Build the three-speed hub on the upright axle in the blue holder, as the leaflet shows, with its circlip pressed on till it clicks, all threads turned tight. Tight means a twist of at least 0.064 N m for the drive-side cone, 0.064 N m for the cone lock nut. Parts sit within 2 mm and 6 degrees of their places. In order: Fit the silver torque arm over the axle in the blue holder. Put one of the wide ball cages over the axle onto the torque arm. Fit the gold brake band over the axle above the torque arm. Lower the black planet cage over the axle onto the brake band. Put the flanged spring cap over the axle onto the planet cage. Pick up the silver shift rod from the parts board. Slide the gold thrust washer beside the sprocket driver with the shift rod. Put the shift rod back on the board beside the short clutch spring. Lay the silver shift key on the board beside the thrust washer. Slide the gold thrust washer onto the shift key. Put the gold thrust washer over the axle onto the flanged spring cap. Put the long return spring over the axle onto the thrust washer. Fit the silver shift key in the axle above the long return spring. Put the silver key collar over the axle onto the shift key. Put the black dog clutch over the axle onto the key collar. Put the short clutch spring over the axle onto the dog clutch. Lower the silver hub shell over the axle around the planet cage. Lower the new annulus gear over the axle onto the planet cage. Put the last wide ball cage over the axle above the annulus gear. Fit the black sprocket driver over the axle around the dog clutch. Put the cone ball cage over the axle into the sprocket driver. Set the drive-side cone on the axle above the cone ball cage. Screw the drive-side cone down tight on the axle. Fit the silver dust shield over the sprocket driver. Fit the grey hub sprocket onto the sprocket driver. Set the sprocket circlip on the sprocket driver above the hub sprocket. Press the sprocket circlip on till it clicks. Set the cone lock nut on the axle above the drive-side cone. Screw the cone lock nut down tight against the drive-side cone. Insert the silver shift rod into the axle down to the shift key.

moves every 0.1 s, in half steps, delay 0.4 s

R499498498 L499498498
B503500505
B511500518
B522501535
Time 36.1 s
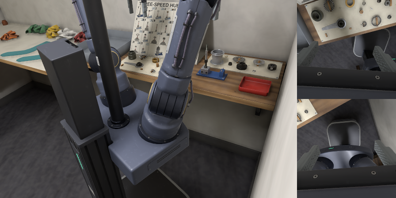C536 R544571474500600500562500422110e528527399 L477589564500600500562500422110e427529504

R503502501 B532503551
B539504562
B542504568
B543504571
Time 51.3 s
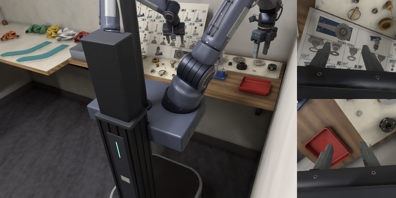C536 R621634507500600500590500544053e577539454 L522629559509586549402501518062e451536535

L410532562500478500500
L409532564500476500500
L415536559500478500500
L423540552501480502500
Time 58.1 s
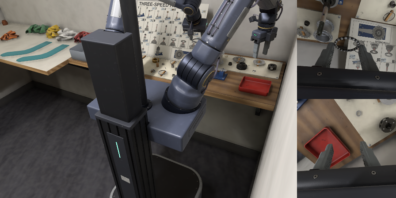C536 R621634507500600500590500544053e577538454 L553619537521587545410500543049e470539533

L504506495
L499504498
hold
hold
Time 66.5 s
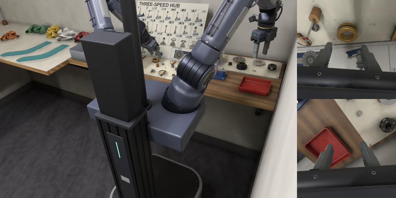C536 R621634507500600500590500544053e577538454 L497655577536586535430500572056e430542542

L499510498
L497506499
hold
hold
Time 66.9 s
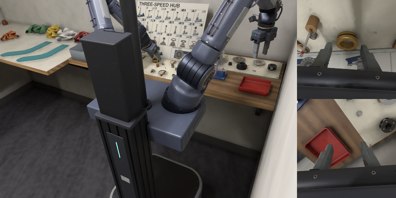C536 R621634507500600500590500544053e577538454 L497660576536587535430500572056e429547548

hold
L499500498500500500460
L499500498500500500460
L499498498500500500460
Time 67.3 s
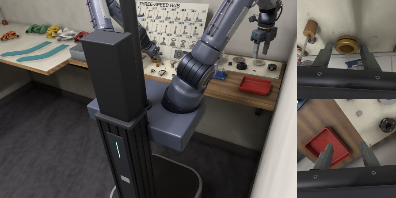C536 R621634507500600500590500544053e577538454 L496662576536587535430500572056e428549549

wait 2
L499500498500500500460
L499500498500500500490
L499500498500500500490
L499496498500500500490
L499492498
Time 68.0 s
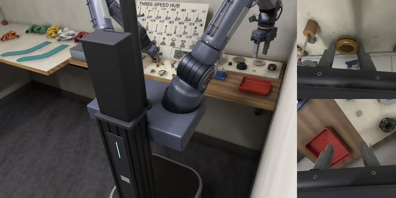C536 R621634507500600500590500544053e577538454 L496662576536587535430500572042e428549549

L503480496
L509468491
L519454484502498499500
L532446475500496500500e515468463
L549442464500494500500
L562442455500492500500
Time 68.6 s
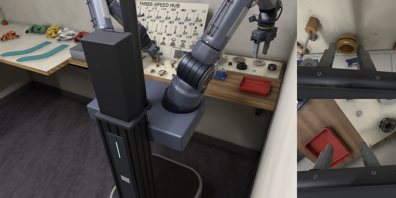C536 R621634507500600500590500544053e577538454 L497660576536587535430500572042e429547548

L573444445500492500500
L576448443500492500500
L580448441500492500500
L580450441500492500500
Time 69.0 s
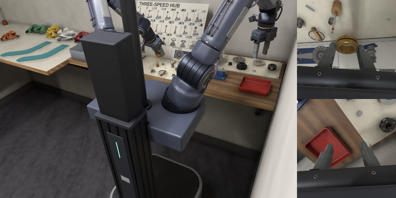C536 R621634507500600500590500544053e577538454 L505649571535587536428500569042e432541540

L580448441500490500500
L578450442500490500500
L578448442501492497500
L580448441501492497500
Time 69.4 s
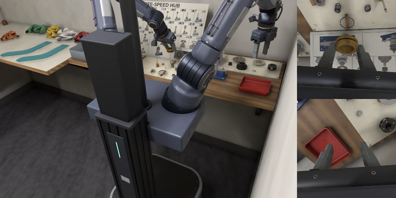C536 R621634507500600500590500544053e577538454 L521638559532587538424500565042e440538538

L580448441500490500500
L578450442500490500500
L575454444500492500500e573512490
L569462447501492497500e571516489
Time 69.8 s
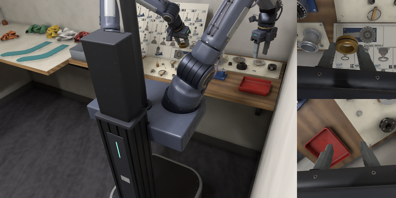C536 R621634507500600500590500544053e577538454 L537628548530586540420500560042e452538537

L557476458e561514487
L544488467500496500500
L529496478500496500500
L514504488
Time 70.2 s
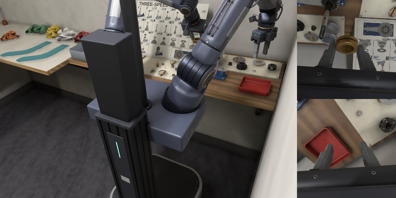C536 R621634507500600500590500544053e577538454 L555618535526587542416500554042e470540535

L504506495
hold
hold
hold
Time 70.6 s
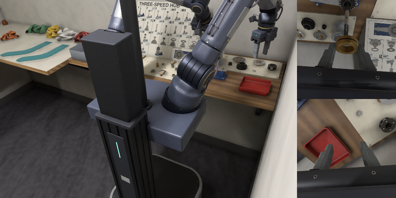C536 R621634507500600500590500544053e577538454 L562617530525587543414500551042e478542533

hold
hold
L496498500
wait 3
L497504499
L497514499
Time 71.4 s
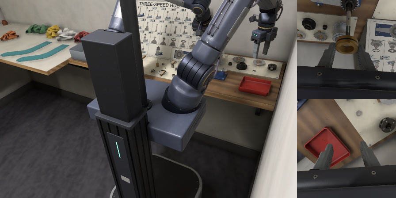C536 R621634507500600500590500544053e577538454 L563618530526587543414500551042e479542532

L497532499
L498546501
L497558499
L497564499
L497568499
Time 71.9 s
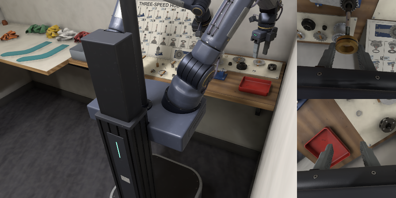C536 R621634507500600500590500544053e577538454 L563620530526587543414500551042e480543533

L496568500
L497560499
L497552499
L497540499e518522509
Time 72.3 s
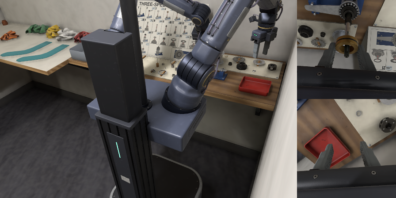C536 R621634507500600500590500544053e577538454 L563630530526587543414500551042e483545533

L496534497
L497526499
L497520499
L497514499
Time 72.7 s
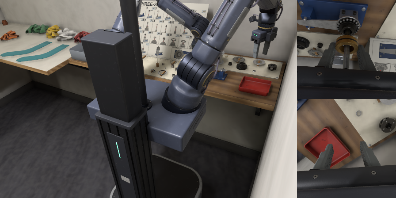C536 R621634507500600500590500544053e577538454 L563643530526586543414500551042e489549534

L497510499
hold
hold
hold
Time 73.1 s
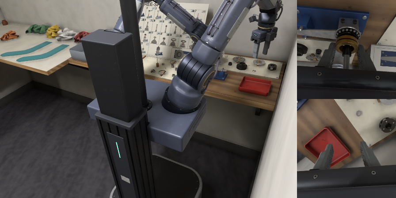C536 R621634507500600500590500544053e577539453 L563650530526587543414500551042e492553535

L497500499500500500510
hold
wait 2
L498498501
hold
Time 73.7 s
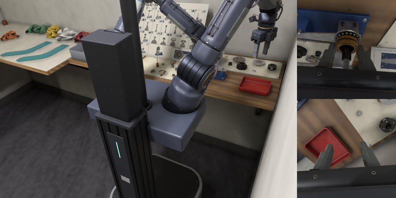C536 R621634507500600500590500544053e577539453 L563651530526587543414500551042e493553535

L497496499
R498490501 L497488499
R500482500499496498500 L497476499
R506474504495488496500 L497456499
R514470506491478496500 L496436500
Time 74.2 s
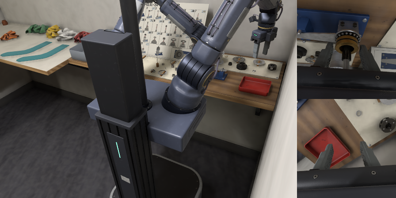C536 R621634507500600500590500544053e577539453 L563651530526587543414500551052e493553535

R528470515487466491500 L497410499
R539474518482454487500 L497396499
R548482525480442479500 L496388500500498500500
R557490527478436475500 L490392503500496500479e457472495
